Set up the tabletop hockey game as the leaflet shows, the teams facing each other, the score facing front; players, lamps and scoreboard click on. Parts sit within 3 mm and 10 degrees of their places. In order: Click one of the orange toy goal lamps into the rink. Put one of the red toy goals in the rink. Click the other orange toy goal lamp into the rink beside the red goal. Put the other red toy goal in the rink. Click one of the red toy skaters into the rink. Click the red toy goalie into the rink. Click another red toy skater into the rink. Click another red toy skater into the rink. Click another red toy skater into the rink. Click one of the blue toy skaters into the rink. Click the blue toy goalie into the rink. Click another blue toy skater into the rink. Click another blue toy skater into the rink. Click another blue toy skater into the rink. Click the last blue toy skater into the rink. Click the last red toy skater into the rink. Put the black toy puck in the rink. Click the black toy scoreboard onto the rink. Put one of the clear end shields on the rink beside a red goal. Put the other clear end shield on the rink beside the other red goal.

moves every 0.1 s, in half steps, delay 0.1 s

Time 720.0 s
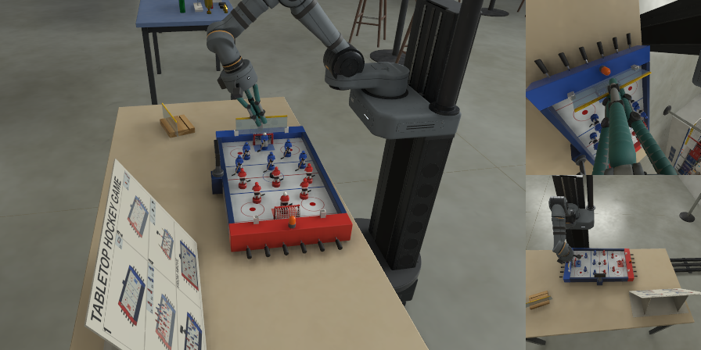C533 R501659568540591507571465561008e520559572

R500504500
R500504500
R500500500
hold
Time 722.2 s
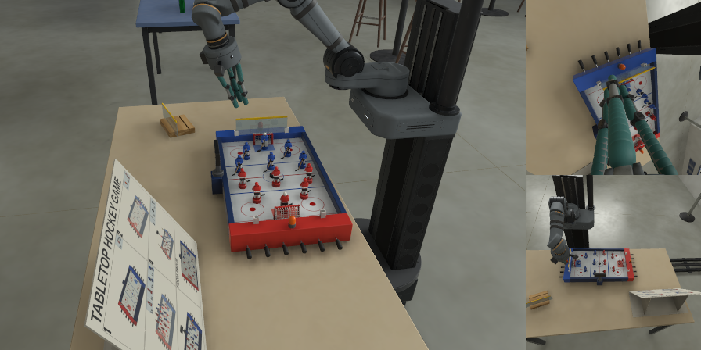C533 R482642572527595515576470557022e519559572

R392502536519504528500
R392510536517502530500
R393514538518502531500
R395518540518502531500
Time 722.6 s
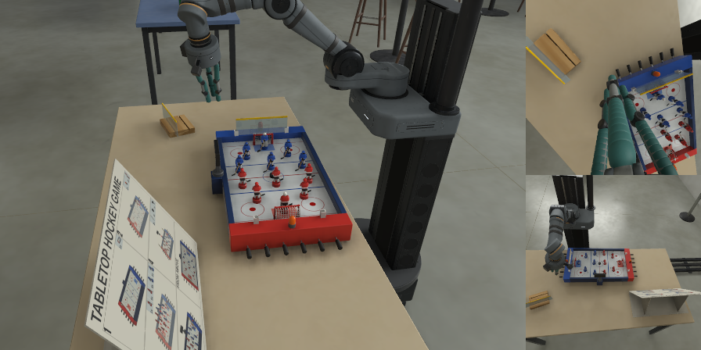C533 R459643580509596527583478551022e512567571

R396524538518502531500
R396530538518502531500
R399538539518502531500
R409546536517502530500
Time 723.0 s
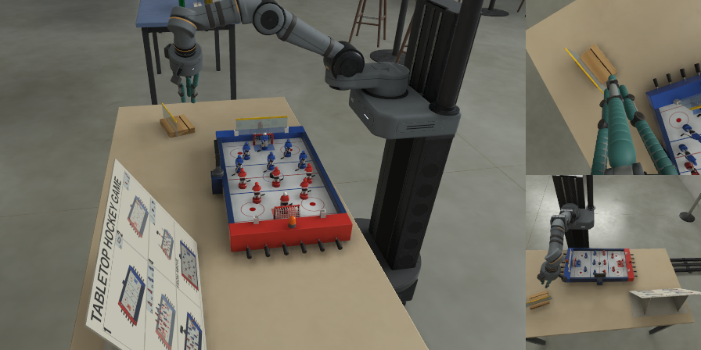C533 R438649590490591541588488547022e504577570

R421554532516502528500
R439552526514500525500
R459542516510498517500
R479524506506498511500
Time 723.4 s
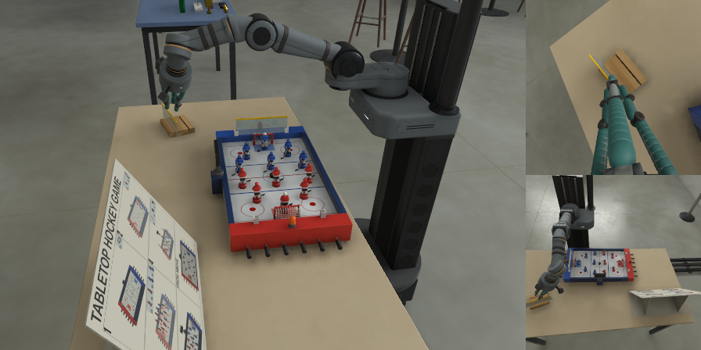C533 R424660597476583551589498545022e499588569

hold
R498502501
hold
hold
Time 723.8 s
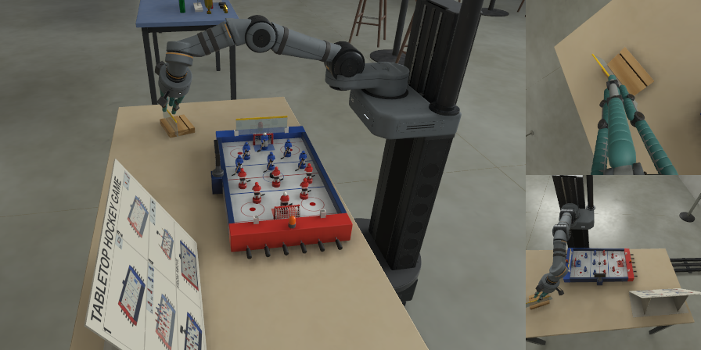C533 R422662598473581552589500545022e499589568

hold
R500510503
R499522506
R497532510
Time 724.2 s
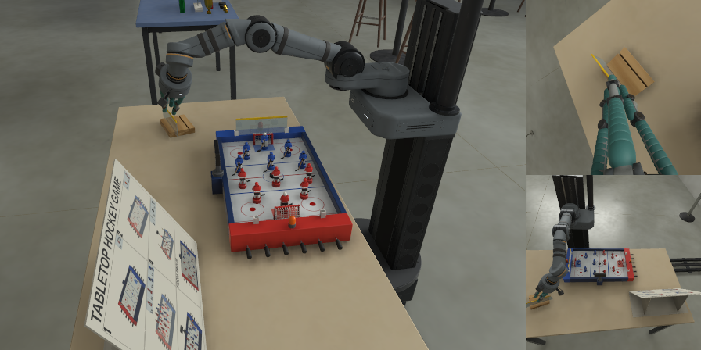C533 R422663598473581552589500545022e499590569

R496532511
R496526508
R496520505
R496514505500498500500
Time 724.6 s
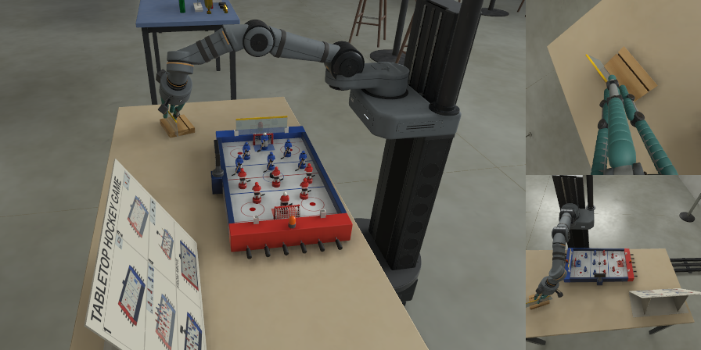C533 R422670600473581552589500545022e497593570

R496508505500498500478
R498506504
hold
hold
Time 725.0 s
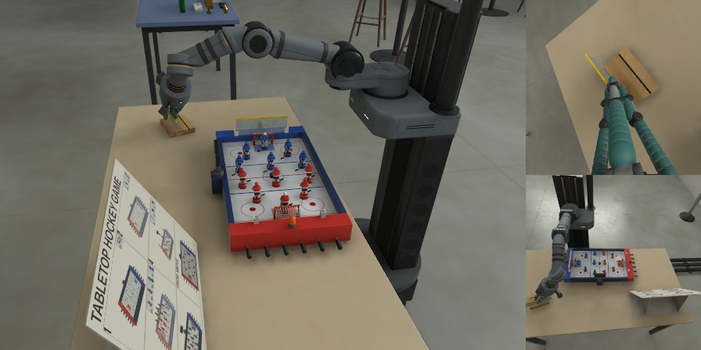C533 R421672601473581552589500546013e497594570

hold
hold
hold
hold
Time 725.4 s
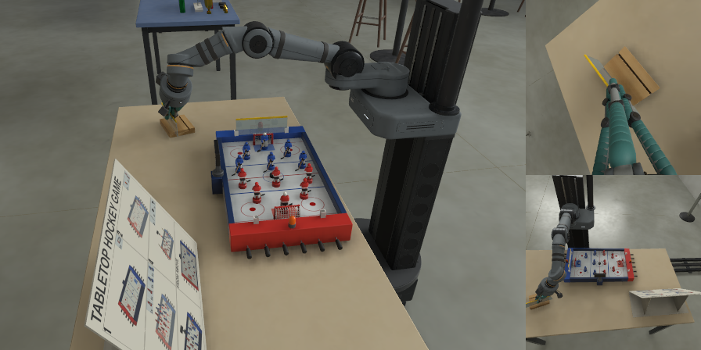C533 R421672601473581552589500546008e497594570

R500498500
R500484500
R500468500
R502466499
R500474500
